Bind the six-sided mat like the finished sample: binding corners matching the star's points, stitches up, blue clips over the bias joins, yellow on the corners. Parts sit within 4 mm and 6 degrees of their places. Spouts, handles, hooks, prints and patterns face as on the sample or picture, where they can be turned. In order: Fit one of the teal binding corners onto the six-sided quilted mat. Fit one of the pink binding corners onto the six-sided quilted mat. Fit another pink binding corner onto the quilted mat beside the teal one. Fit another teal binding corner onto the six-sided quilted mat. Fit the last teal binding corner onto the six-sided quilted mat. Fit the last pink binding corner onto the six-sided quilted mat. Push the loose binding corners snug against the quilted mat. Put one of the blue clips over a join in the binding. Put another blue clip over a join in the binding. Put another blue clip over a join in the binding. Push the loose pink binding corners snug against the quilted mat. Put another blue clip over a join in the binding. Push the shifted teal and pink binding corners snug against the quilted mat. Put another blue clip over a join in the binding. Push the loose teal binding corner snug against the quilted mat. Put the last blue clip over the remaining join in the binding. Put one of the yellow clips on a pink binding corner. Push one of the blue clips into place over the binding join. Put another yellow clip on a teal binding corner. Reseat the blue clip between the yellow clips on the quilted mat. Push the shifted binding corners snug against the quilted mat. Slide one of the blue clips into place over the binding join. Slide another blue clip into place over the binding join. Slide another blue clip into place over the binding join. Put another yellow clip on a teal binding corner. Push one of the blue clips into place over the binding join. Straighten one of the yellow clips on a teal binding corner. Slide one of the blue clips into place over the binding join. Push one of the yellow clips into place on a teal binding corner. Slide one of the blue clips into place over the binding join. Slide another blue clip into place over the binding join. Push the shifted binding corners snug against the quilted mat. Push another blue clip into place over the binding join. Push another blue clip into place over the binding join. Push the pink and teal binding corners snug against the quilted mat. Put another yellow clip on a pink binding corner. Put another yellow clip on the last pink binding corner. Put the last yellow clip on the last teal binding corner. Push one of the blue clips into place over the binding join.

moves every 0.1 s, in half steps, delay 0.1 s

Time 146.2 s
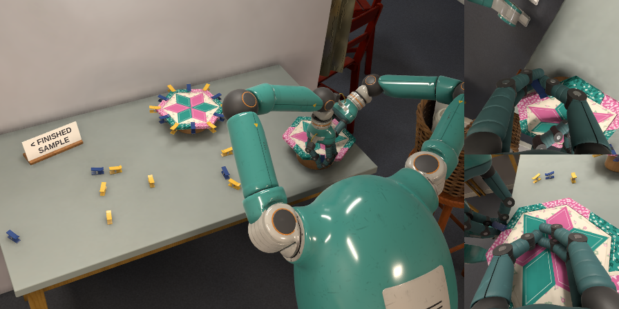C542 R583822639429557458456511589000t500493644i512504646m488500641e686768625 L584826611511599497417511554000t500503644i512495646m488484649e516747575

hold
hold
L497498529504494500500t500490494i500510495m500522491
L497498533504490500500t500489494i500511495
L497498536504488500500
L498498538504486500500
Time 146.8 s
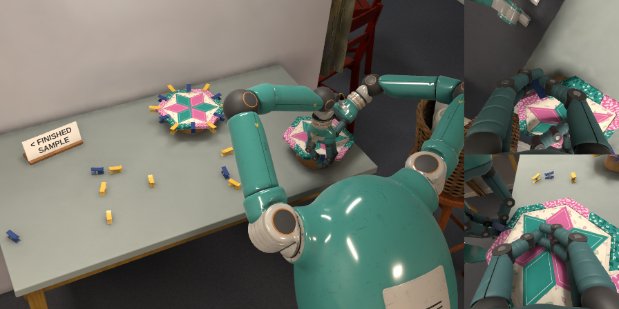C542 R584822639429557459457511589000t500493644i512504646m488501641e686768625 L584826612511599497415511552000t500502644i512495646m488483650e517747575

L497498536503486501500
L496496534503488501500
hold
L495498528
hold
